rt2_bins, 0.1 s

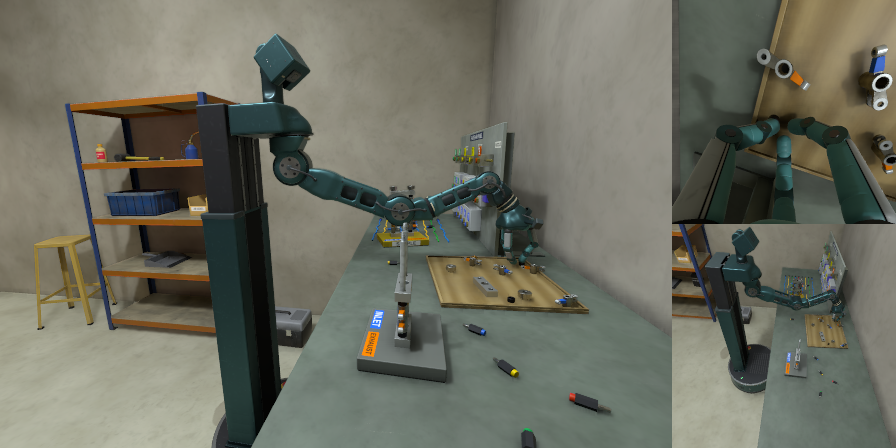R 736 73 29, 10 0 -99, -98 16 -10, 13, tips 0 -15 152, 13 7 152, -13 7 153. Base. Camera 410 -928 342, -21 96 -20, 98 21 -3

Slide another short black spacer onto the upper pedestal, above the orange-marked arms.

0 123 128 128 128 128 128 232 128 128 128 128 128 128 128 128 128 128 128 128
